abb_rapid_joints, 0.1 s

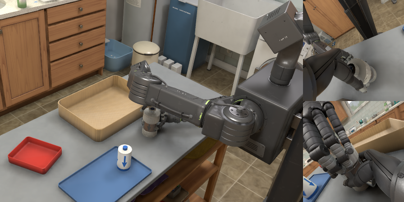R joints 31 33 -67 90 75 1 47, 503 25 847, 0 96 -28, 100 0 1, 57, tips 13 5 104, 17 74 105, 3 75 105, -11 76 102, -24 73 91. L joints 90 12 -111 67 128 -77 -107, 499 21 909, 12 6 -99, 87 47 14, 81, tips 13 10 103, 18 -88 105, 3 -90 105, -11 -90 102, -23 -85 87. Torso joints 740. Base. Camera -211 1010 1800, 49 -67 -56, -76 -64 11
T_ROB_R: MoveAbsJ [31.0,33.2,-67.2,90.0,75.2,1.2,47.2], vmax, fine, tool0;
T_ROB_R: g_MoveTo 57.1;
T_ROB_R: Set_thumb [12.7,5.1,104.4];
T_ROB_R: Set_index [17.3,74.2,105.3];
T_ROB_R: Set_middle [3.3,75.4,105.3];
T_ROB_R: Set_ring [-10.7,76.3,102.5];
T_ROB_R: Set_little [-23.6,73.2,91.2];
T_ROB_L: MoveAbsJ [90.0,12.2,-110.9,66.7,128.1,-77.2,-107.0], vmax, fine, tool0;
T_ROB_L: g_MoveTo 80.6;
T_ROB_L: Set_thumb [12.9,10.1,103.4];
T_ROB_L: Set_index [17.9,-88.2,104.6];
T_ROB_L: Set_middle [3.3,-89.7,105.2];
T_ROB_L: Set_ring [-10.6,-90.2,102.4];
T_ROB_L: Set_little [-22.8,-85.2,87.1];
Set_torso [740.3];
Set_base [0.0,0.0,0.0];

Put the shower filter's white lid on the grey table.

T_ROB_R: MoveAbsJ [31.4,33.2,-68.0,89.9,75.5,1.6,47.5], vmax, fine, tool0;
T_ROB_R: g_MoveTo 42.0;
T_ROB_R: Set_thumb [15.0,44.0,95.5];
T_ROB_R: Set_index [16.7,55.9,104.2];
T_ROB_R: Set_middle [3.8,65.3,104.3];
T_ROB_R: Set_ring [-10.4,71.1,102.7];
T_ROB_R: Set_little [-23.4,72.2,91.8];
T_ROB_L: MoveAbsJ [93.9,5.0,-121.5,60.8,135.4,-81.3,-126.9], vmax, fine, tool0;
T_ROB_L: Set_thumb [13.0,10.6,102.8];
T_ROB_L: Set_index [18.3,-89.0,103.9];
T_ROB_L: Set_middle [3.4,-90.1,105.1];
T_ROB_L: Set_little [-23.5,-87.8,85.4];
Set_base [0.1,0.2,0.0];
